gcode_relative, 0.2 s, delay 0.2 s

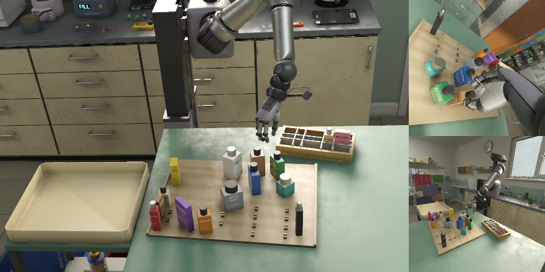R 257 -524 156, 0 0 -100, -61 -79 0, 28, tips 13 19 105, 20 59 105, 5 59 105, -8 34 55. Base. Camera 268 -1876 1102, -13 81 -57, 99 10 -8

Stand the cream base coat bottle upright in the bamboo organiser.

G91 G1 X-50.3 Y-24.2 Z0.1 A0.2 B0.2 C-5.1 S28.2
